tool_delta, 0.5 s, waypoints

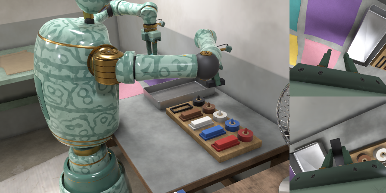R 274 574 1233, 25 97 6, 26 -1 -97, 27. L 0 506 1473, 0 100 0, 52 0 -85, 41. Base. Camera 689, -3 45 89, 100 8 0

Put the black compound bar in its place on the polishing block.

R338529465505500484473 L500500500 B500500500
